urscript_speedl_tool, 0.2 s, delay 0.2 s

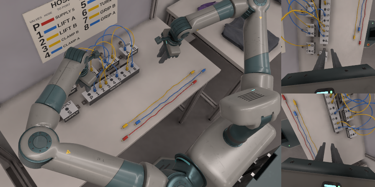R 187 964 777, -16 98 15, -25 -18 95, 24. L -166 961 585, 0 99 15, 80 8 -59, 24. Base. Camera 2038, 8 86 50, 100 -9 0

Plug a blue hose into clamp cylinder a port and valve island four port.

speedl(in_tool([-0.193, -0.024, 0.093, 0.02, -0.60, -0.40]), a=5) # right
rq_move(208) # right
speedl(in_tool([0.095, 0.180, 0.013, -0.02, -0.63, 0.16]), a=5) # left
rq_move(208) # left
set_base([0.000, 0.000, 0.00])
